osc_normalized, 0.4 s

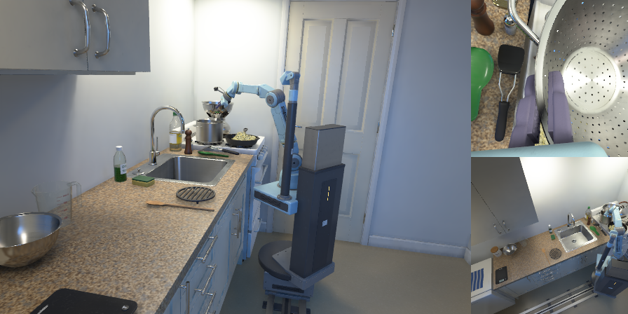R 605 202 328, 63 36 -69, 75 -50 42, 8. Base. Camera -1234 1563 558, 74 -62 -25, -64 -77 4

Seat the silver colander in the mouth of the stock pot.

[0.418, 0.098, -0.188, 0.000, 0.010, -0.097, 1.00, 0.000, 0.000, 0.000]
